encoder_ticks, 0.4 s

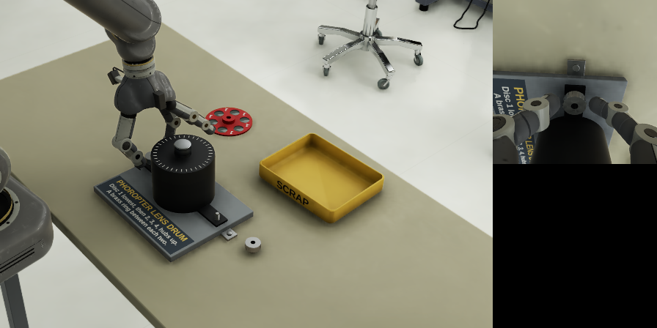R joints 7 3 5 133 -26 53 -1, 416 -53 49, -2 -14 -99, 99 -11 0, 34, tips 0 -30 176, 30 124 157, 0 27 178, -30 124 157. Torso joints 656. Camera -417 -1040 1043, 59 52 -62, 68 -73 3
2132,2079,2108,3560,1753,2655,2033,34,0,-30,176,30,124,157,0,27,178,-30,124,157,656

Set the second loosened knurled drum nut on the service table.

2176,2072,2080,3564,1886,2637,1875,10,0,-22,176,30,124,158,0,19,178,-30,124,157,656
